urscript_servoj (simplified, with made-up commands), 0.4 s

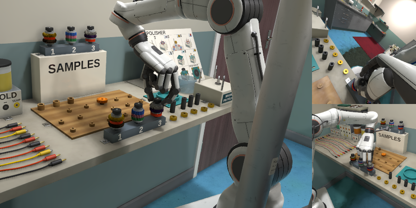R joints -13 17 88 -71 141 98, 501 24 95, -2 0 -100, -77 -63 1, 31, tips 21 40 176, 34 92 178, 9 93 178, -14 57 88, -30 56 80. Torso joints 394. Base. Camera -359 558 463, 80 -49 -36, -49 -87 10
servoj([-0.2285, 0.2985, 1.5336, -1.2306, 2.4527, 1.7190])
rq_move(197)
set_thumb([0.021, 0.040, 0.176])
set_index([0.034, 0.092, 0.178])
set_middle([0.009, 0.093, 0.178])
set_ring([-0.014, 0.057, 0.088])
set_little([-0.030, 0.056, 0.080])
set_torso([0.394])
set_base([0.000, 0.000, 0.0000])

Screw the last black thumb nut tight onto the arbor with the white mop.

servoj([-0.3571, 0.0172, 1.8742, -1.1877, 1.8401, 1.4217])
rq_move(198)
set_middle([0.008, 0.093, 0.178])
set_ring([-0.014, 0.057, 0.092])
set_little([-0.030, 0.056, 0.084])
